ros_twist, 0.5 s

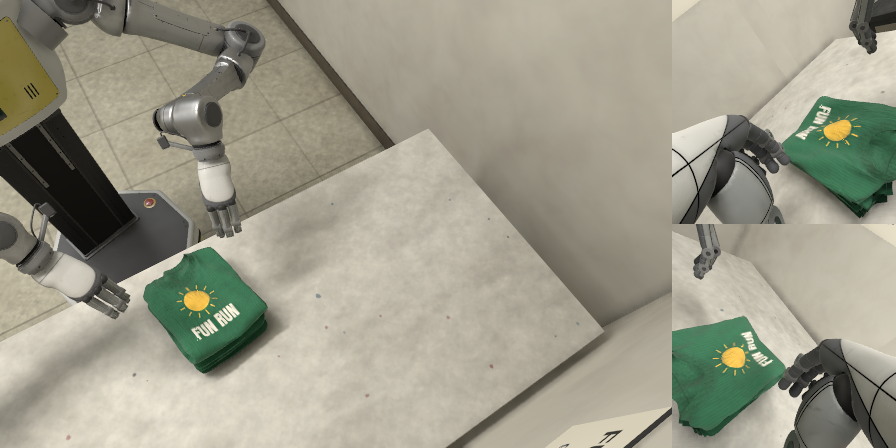R 539 -116 205, 7 2 -100, 96 28 7, 70, tips 12 8 134, 25 94 136, 7 94 136, -12 95 132. L 575 168 204, 6 -3 -100, -86 50 -7, 70, tips 12 -8 134, 25 -94 135, 7 -94 136, -12 -95 132. Base. Camera 1091 -66 1165, -29 36 -89, 74 67 3

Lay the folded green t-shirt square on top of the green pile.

right_twist: {linear: {x: 0.010, y: -0.042, z: 0.043}, angular: {x: 0.00, y: 0.00, z: 0.02}}
right_gripper: {position: 0.082}
right_thumb: {thumb_x: 0.000, thumb_y: -0.006, thumb_z: 0.000}
right_index: {index_x: 0.000, index_y: 0.007, index_z: 0.000}
right_middle: {middle_x: 0.000, middle_y: 0.004, middle_z: 0.000}
right_ring: {ring_x: 0.000, ring_y: 0.009, ring_z: 0.000}
left_twist: {linear: {x: 0.012, y: 0.038, z: 0.043}, angular: {x: 0.00, y: 0.00, z: -0.02}}
left_gripper: {position: 0.083}
left_thumb: {thumb_x: -0.001, thumb_y: 0.009, thumb_z: 0.000}
left_index: {index_x: 0.000, index_y: -0.006, index_z: 0.000}
left_middle: {middle_x: 0.000, middle_y: -0.009, middle_z: 0.000}
left_ring: {ring_x: 0.000, ring_y: -0.009, ring_z: 0.000}
cmd_vel: {linear: {x: 0.000, y: 0.000}, angular: {z: 0.000}}
